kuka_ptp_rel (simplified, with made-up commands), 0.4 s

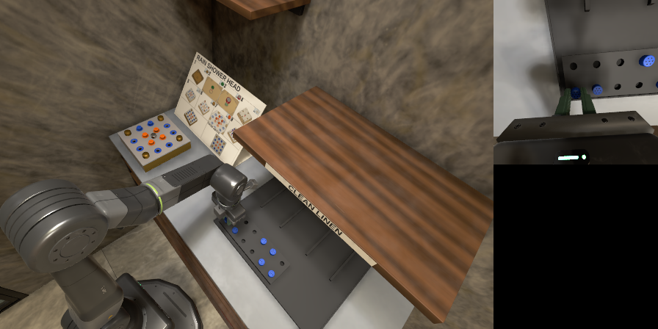R joints 0 22 90 0 68 10, 490 -68 43, 0 0 -100, -17 -98 0, 19. Torso joints 290. Base. Camera 216 -278 803, 52 32 -79, 63 -77 10

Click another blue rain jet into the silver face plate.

PTP_REL {A1 -8.76, A2 -3.23, A3 -3.60, A4 -0.02, A5 6.86, A6 8.75}
GRIP(0.0)
